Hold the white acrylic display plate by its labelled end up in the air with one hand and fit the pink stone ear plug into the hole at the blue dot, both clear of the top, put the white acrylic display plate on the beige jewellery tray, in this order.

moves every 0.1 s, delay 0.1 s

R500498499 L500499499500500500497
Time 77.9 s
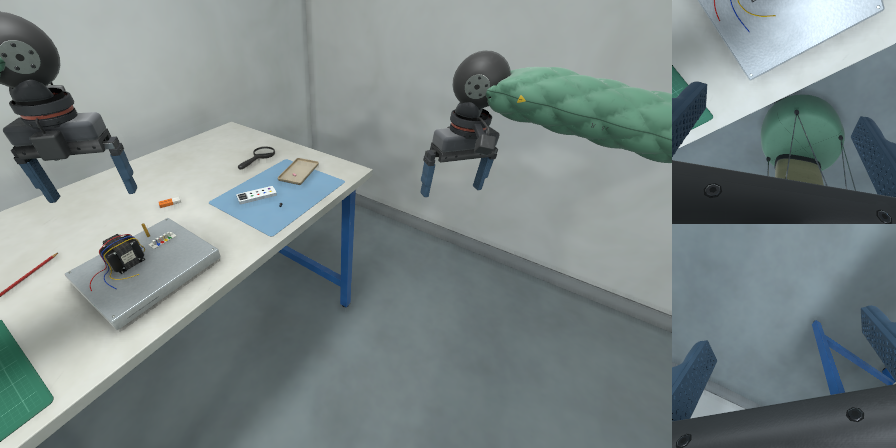C539 R562591393500600500403500477110e669552327 L399576365500600500597500523110e319539268

R500499499500510500500 L501501502500501500500
R499499499500525500500 L503504508500504500491
R499499499500539500500 L507509518500507500500
R500498499500548500500 L511514527500510500491
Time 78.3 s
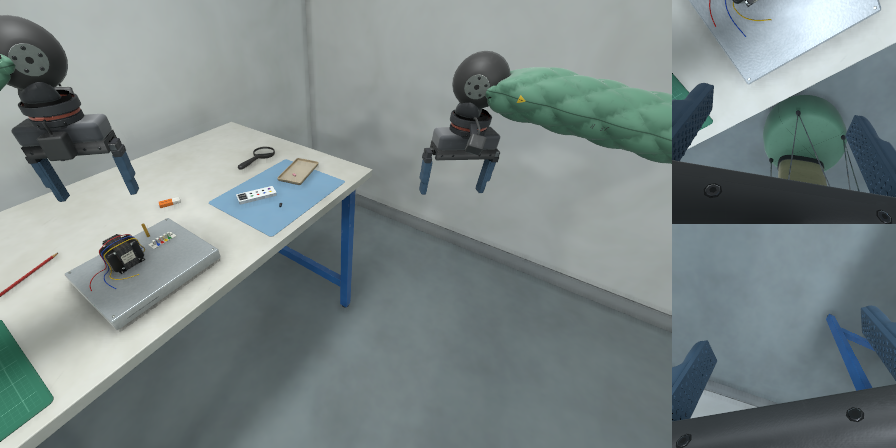C539 R562592393500600500401500510110e669553328 L400578369500600500598500518101e320540273

R500498499500553500500e496497504 L515519536500514500500
R500498499500555500500 L517522543501517500490
R497499502500542500500 L518523545501517500500
R493501507501523501491 L519525546501518500491e527510543
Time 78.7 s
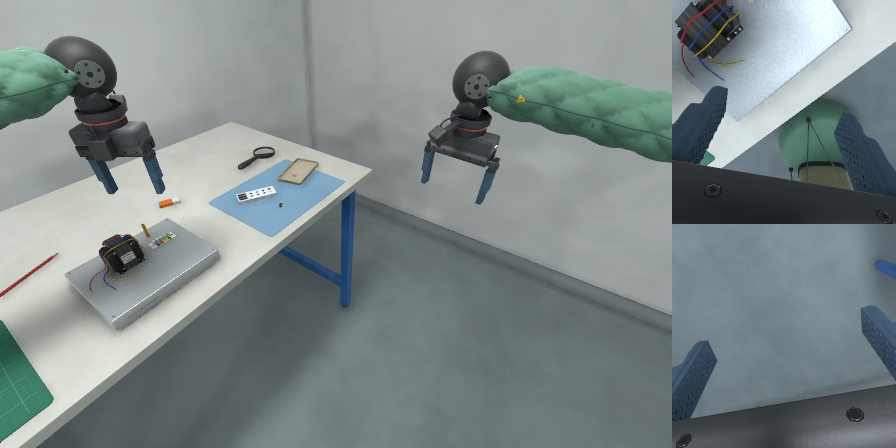C539 R562592393500600499429500571110e669552327 L406586384500600499600500498082e326542284

R486504516501511502500 L519525546501518500500e530510544
R480507526500510502486 L518525546501518500491e531512542
R473510534500513503500e472504532 L518524546501518500500e532512540
R469512540501516504492e469506535 L518525546501518500491e536516542
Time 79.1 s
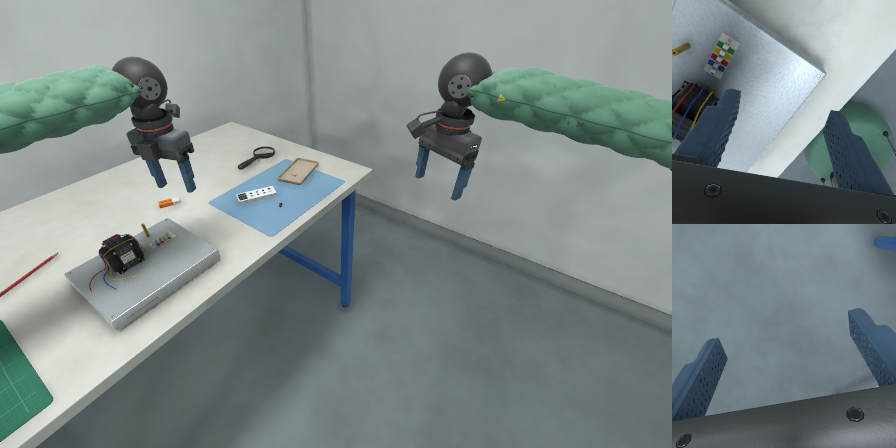C539 R555594402497600500446499584093e664552333 L414597404500600499596500472064e337545301

R468511543501517504500e467505535 L518523546501518500500e538515541
R467513544501518504492 L518524546501518500491e540516539
R466512545501518504500 L519524546501518500500e544516540
R466512545502517504492 L518524546501518500491e546515537
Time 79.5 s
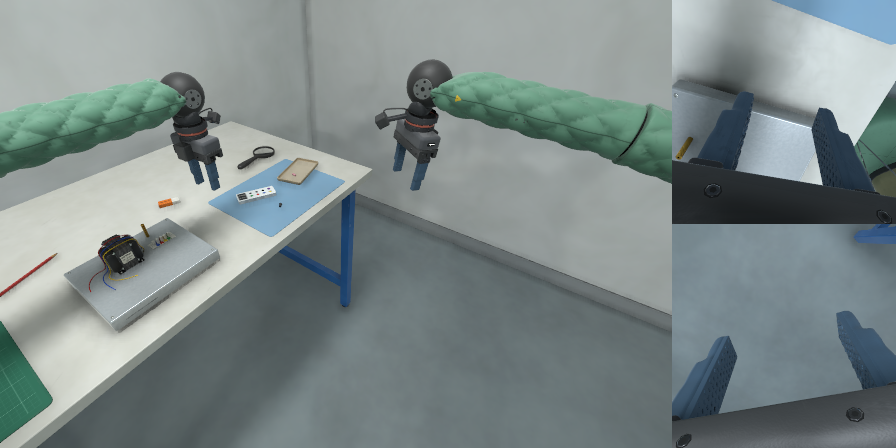C539 R542601421492600501469496595077e651555345 L422609424500600499585499447046e351551316

R467513544502517504500 L518524546501518500500e550516537
R467512544502518504492 L518523546501517500491e554517536
R467512544501518504500 L519524546502518500500e558519535
R466511545501518504491 L518523546502518500494e564519535
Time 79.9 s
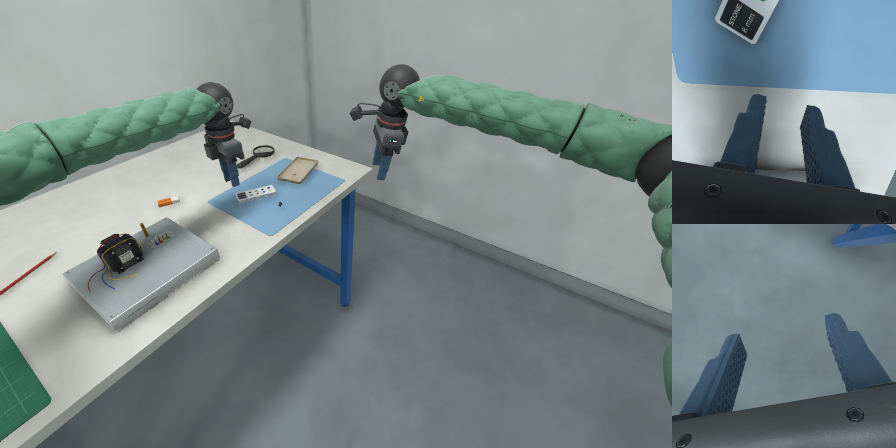C539 R526608443486599505499495600061e632558359 L431621447500600499565499424028e375558333

R467512545502517504500 L516523542501516500500e566519530
R467512545502517504492 L515519538501515500497e569518528
R467511545502518504500 L512513529502512501500e561514522
R466511545502518504492 L508509519502508501500
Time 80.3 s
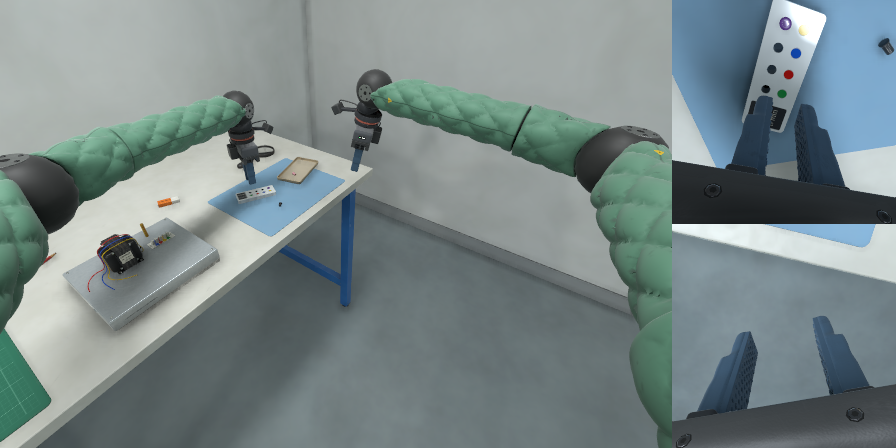C539 R511614462482598510525495597044e613562368 L438630464500600499547499412019e397562343

R467511544502517504500 L502504509501504500500
R466512545501518504492 L500500502501502500500
R467513546501518504500
R467512546502518504494
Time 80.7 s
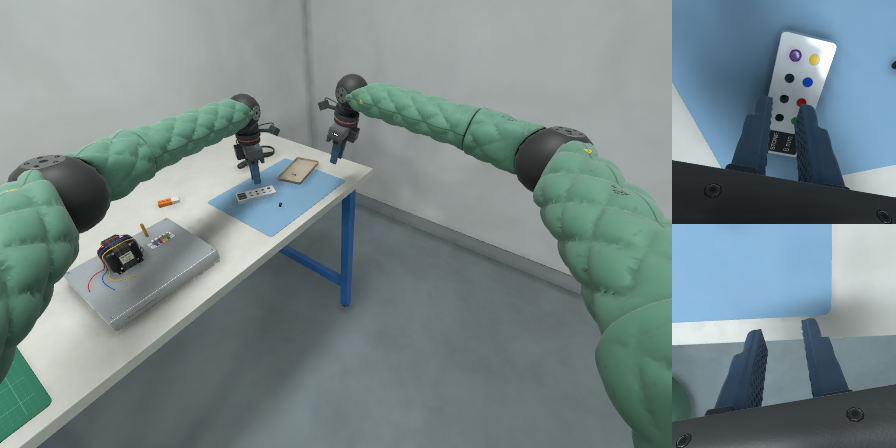C539 R498620482480597514549497587028e590565375 L439632466500600500544500410019e401563344

R470511542502517503500
R473509538502515503497
R480506529502512502500 L500498498
R486503518502508501500
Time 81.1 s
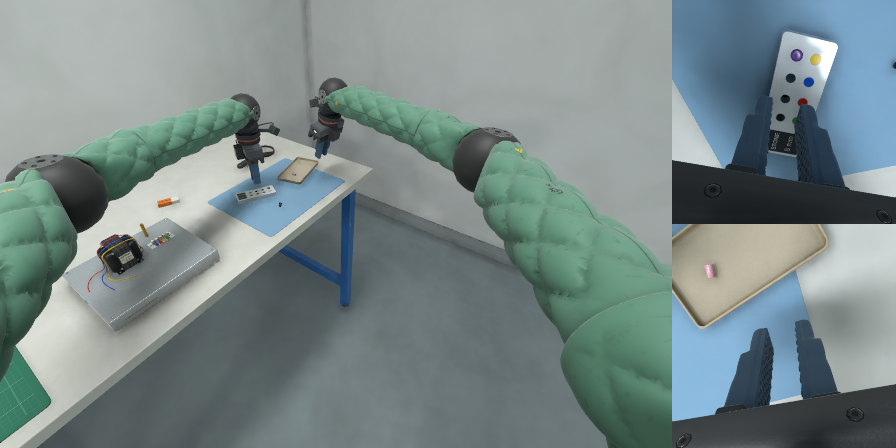C539 R487626498480596519567499574019e566566378 L439632466500600500544500410019e402563344

R492500509502505501500
R498498502 L500497498
hold
hold
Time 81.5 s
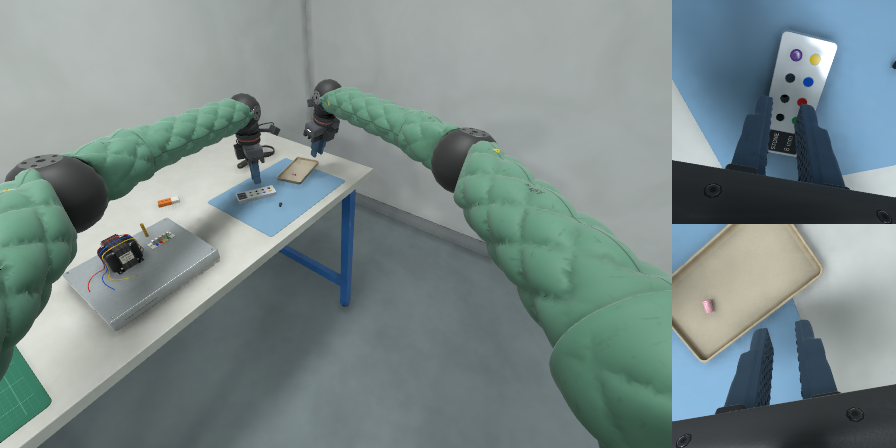C539 R485626501480595522570499571019e561566378 L440632466500600500544500410019e402563344

R500497498500500500500 L500499499
L504502500
R499497498 L509505502
L515508504
